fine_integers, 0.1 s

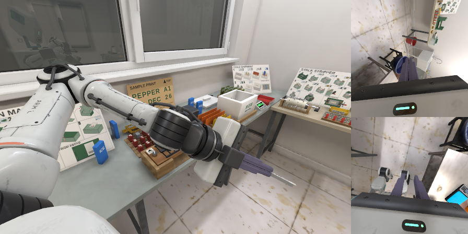R 319 -171 182, 0 0 -100, 1 -100 0, 32. L 455 71 224, 66 -55 -51, 61 -1 80, 0. Base. Head 43 28. Camera 137 62 495, 64 60 -48, 69 -73 0
31877,-17084,18202,31407,97,-34,3204,45542,7144,22411,17103,12492,2872,28,0,0,0,7549,4970

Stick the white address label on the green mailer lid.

31861,-17078,18221,31407,96,-18,3204,45521,7158,22421,17102,12493,2877,0,-5933,3,-18,7528,4980
